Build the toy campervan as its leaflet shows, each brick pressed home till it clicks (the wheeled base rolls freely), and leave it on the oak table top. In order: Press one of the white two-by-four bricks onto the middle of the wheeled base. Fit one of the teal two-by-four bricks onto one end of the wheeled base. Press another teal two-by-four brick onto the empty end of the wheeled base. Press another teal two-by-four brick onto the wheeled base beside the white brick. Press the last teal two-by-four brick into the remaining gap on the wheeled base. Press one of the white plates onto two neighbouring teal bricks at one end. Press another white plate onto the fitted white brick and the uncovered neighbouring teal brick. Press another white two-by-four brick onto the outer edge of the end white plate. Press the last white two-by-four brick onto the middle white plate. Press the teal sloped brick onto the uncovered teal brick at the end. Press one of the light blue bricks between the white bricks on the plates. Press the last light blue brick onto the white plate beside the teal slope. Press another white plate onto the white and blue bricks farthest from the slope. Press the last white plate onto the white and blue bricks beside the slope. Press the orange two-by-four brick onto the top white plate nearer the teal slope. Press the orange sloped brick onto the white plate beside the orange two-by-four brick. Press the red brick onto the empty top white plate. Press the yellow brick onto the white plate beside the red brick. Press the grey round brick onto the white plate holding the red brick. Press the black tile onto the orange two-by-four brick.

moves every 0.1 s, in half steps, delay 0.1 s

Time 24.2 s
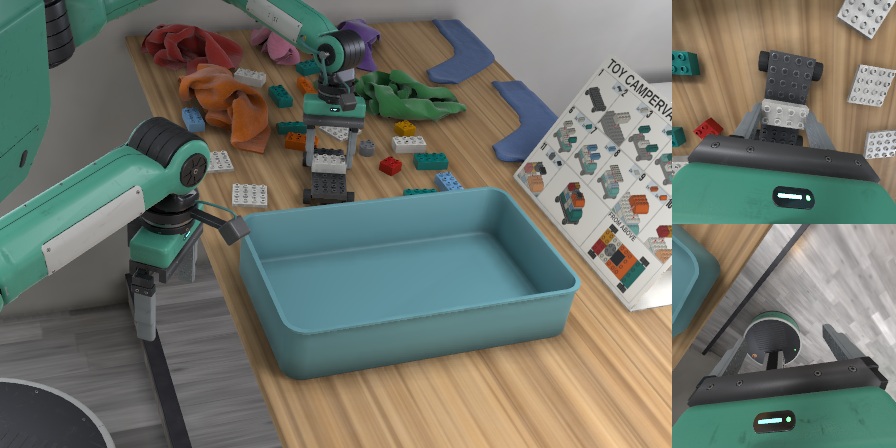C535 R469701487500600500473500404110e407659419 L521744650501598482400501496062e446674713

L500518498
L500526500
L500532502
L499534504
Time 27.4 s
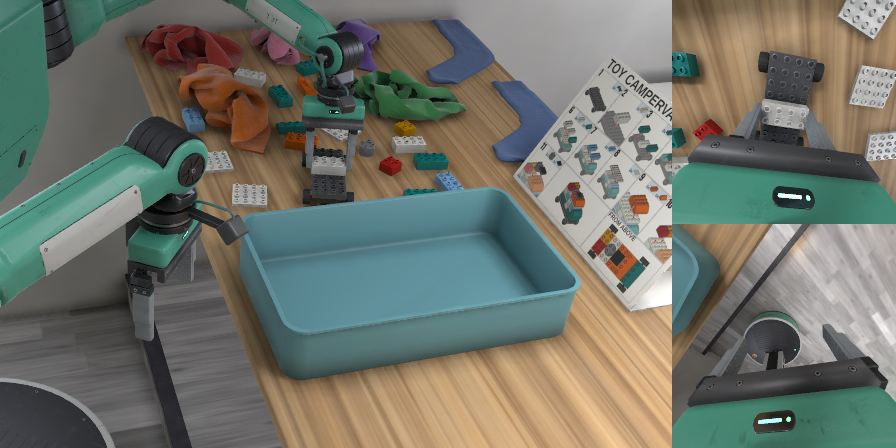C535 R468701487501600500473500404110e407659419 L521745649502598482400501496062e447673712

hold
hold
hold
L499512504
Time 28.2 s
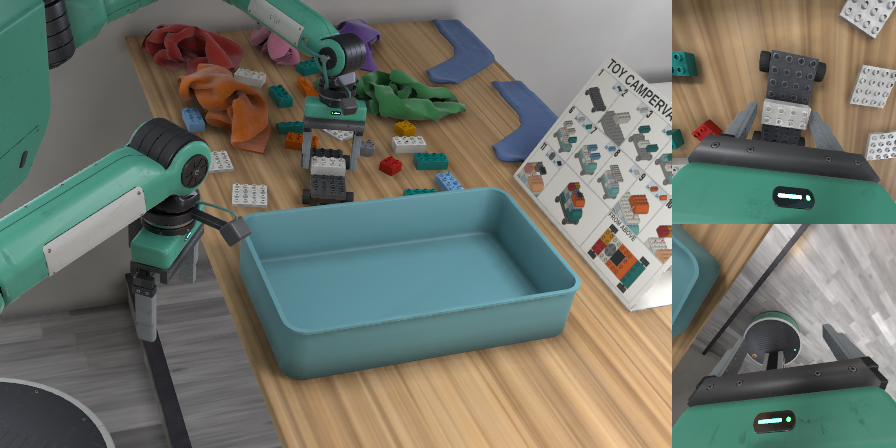C535 R469701487500600500473500404110e407660419 L522746650501599483400500496077e447674712

hold
hold
hold
L498488499
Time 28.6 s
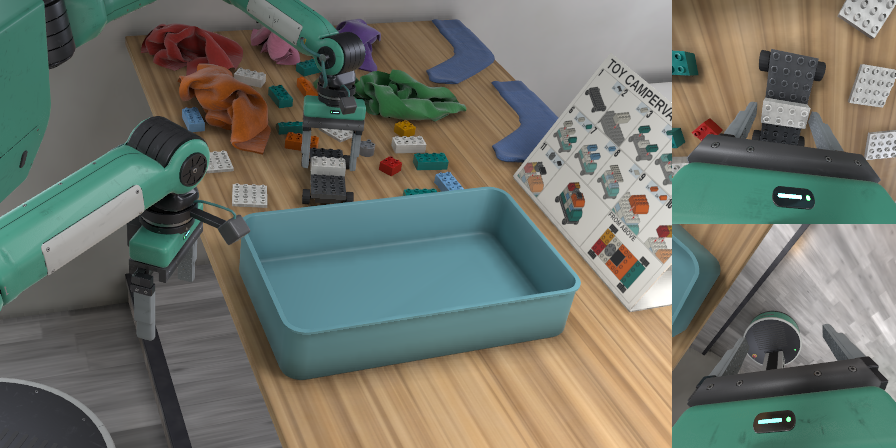C535 R469701487500600500473500404110e407659419 L521745650501599483400500496077e447673712

L498474499
L500464498
L506462499500498500503
L525474494502498500500
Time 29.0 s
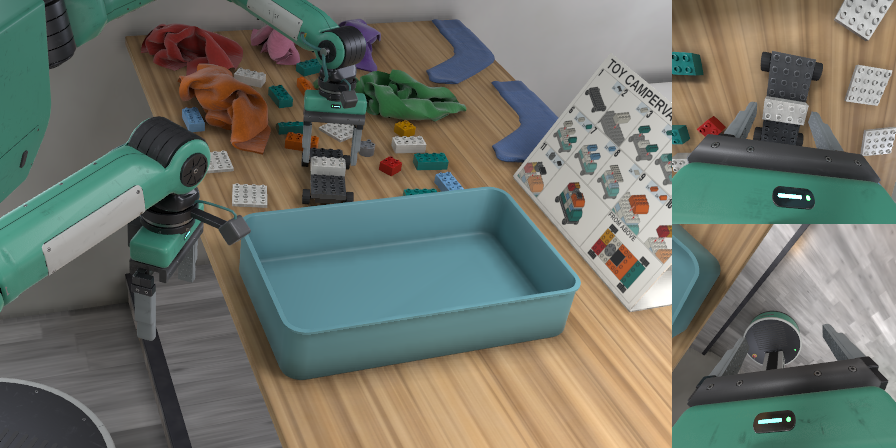C535 R469701487500600500473500404110e407659419 L521741649501599483400501496077e446673712

L551490490506496501500
L585498484511492502500e579478442
L610500478513490501500
L623500474515490501500
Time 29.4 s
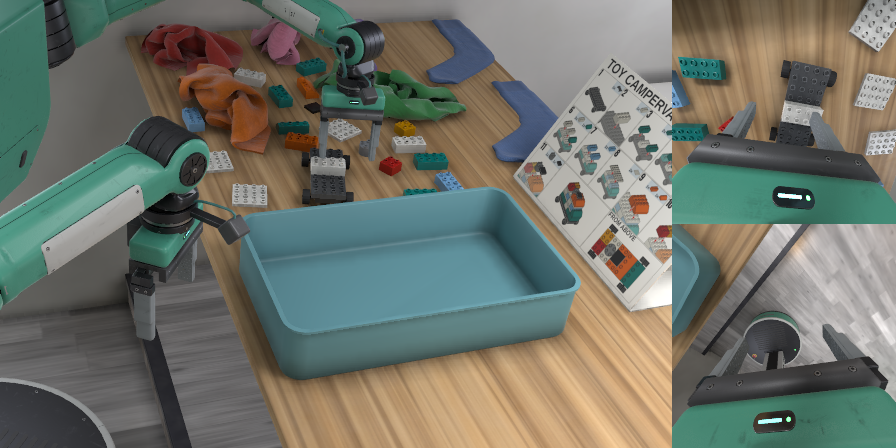C535 R468701487500600500473500404110e407659419 L532738648501599487400500492080e455670706

L622506477515490501500
L610520479512490499500
L590534482510492500500
L559532488508494498500
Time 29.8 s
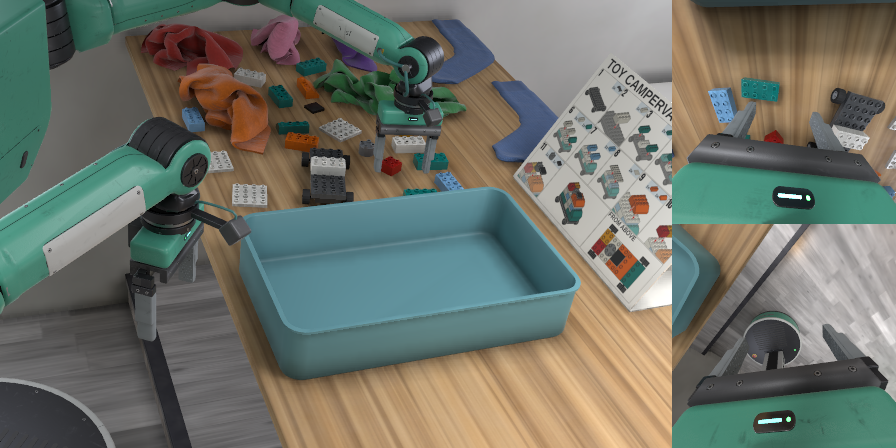C535 R469701487500600500473500404110e407659419 L557741643500600496401499485080e475669686

L532522494
L510510500
L500502500502500500500
hold
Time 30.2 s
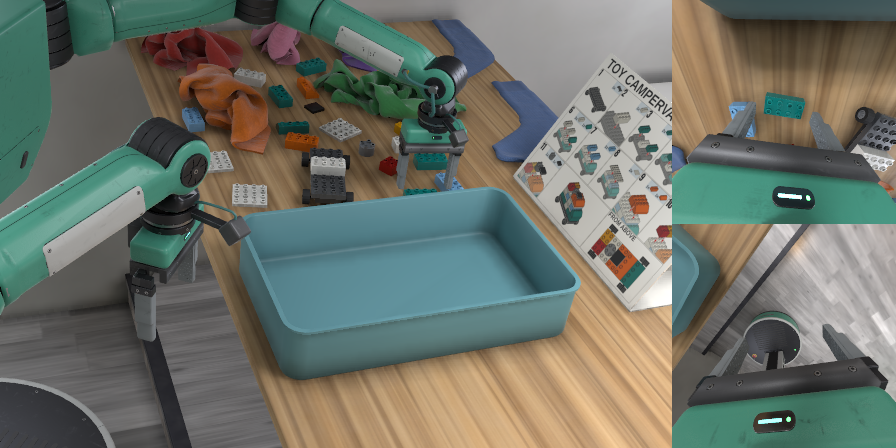C535 R468701487500600500473500404110e407659419 L566746642500600499402500483080e481672676

hold
L498506500
L497514503
L497522503
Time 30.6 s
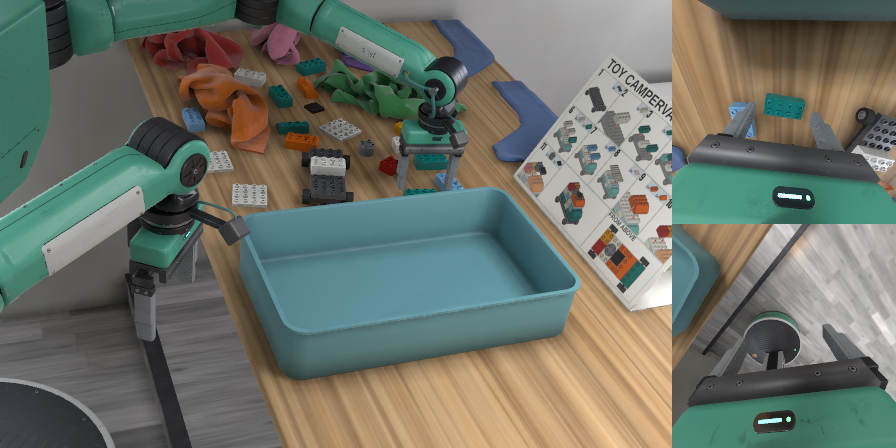C535 R469701487500600500473500404110e407659419 L566747642500600500402500483080e481672676

L497524503
L496520501
L498514499
L498506499
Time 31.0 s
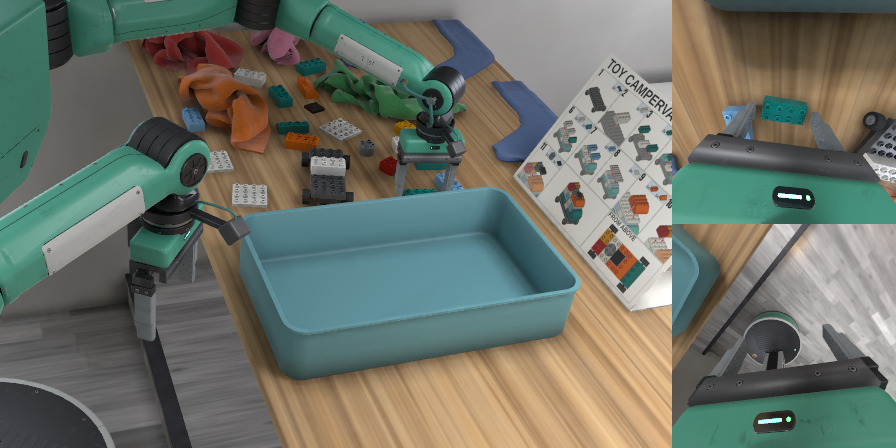C535 R469701487500600500473500404110e407659419 L566752642500600500402500483080e482674676

hold
hold
L498498500500500500460
L498498500500500500460
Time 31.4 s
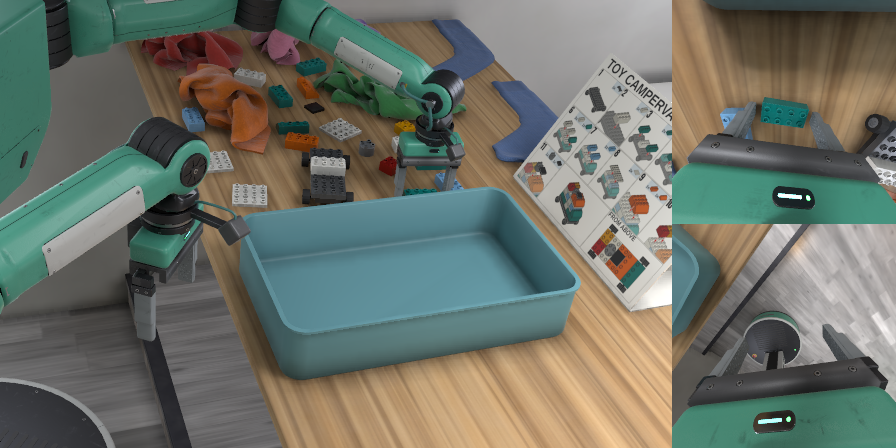C535 R469701487500600500473500404110e407659419 L566753642500600500402500483080e482675676

L498498499500500500460
L498496499500500498460
L498496499500500498490
L496498501500500500490
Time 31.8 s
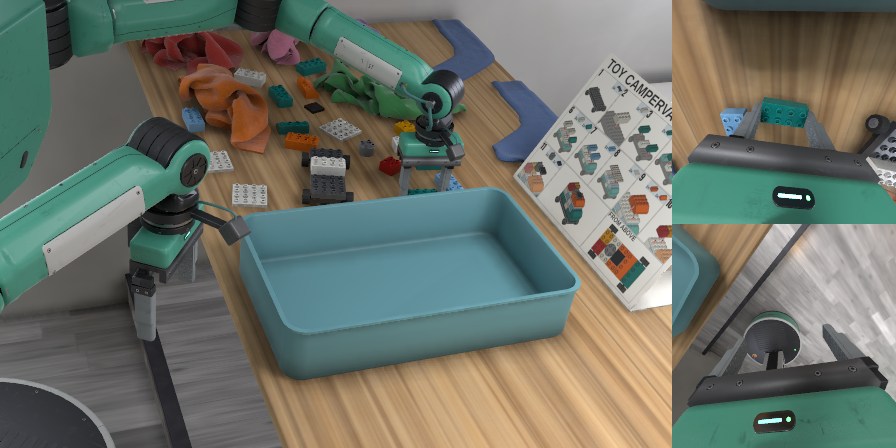C535 R469701487500600500473500404110e407659419 L566753642500600500402500483062e482675676

L496498501500500500490e506494490
Le504496493
hold
L498498499
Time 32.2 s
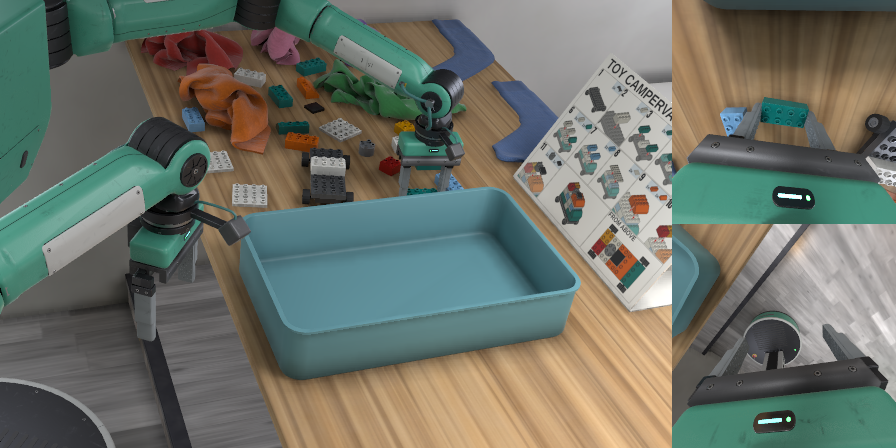C535 R469701487500600500473500404110e407659419 L566753642500600500402500483062e482674676

hold
hold
hold
L498488500
L496478501
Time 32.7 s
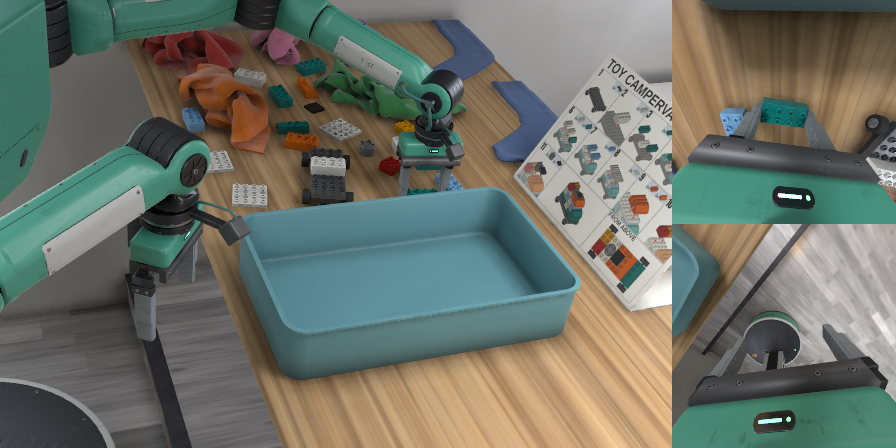C535 R469701487500600500473500404110e407659419 L566753642500600500402500483062e482674676

L489458498500502500500
L478444495
L454448490500504500500
L426466485500506502500
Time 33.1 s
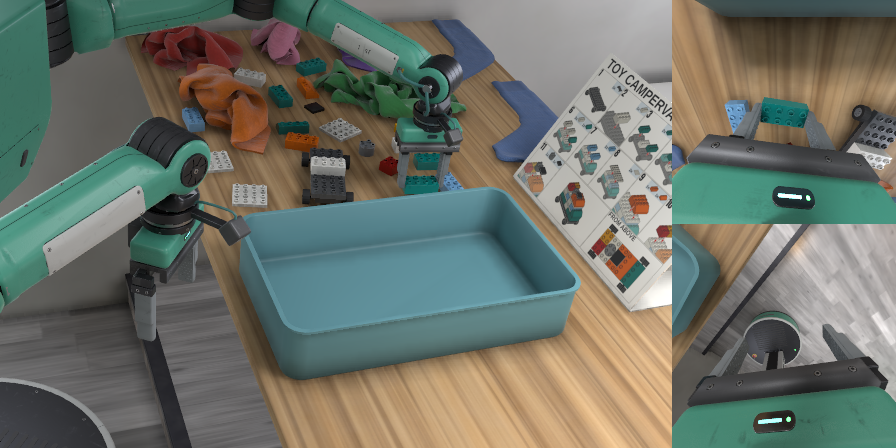C535 R469701487500600500473500404110e407659419 L561743641501600500401501484062e478669681

L401482481500508502500
L388492478500508502500
L381498477499510502500
L383500477499510502500e456498548
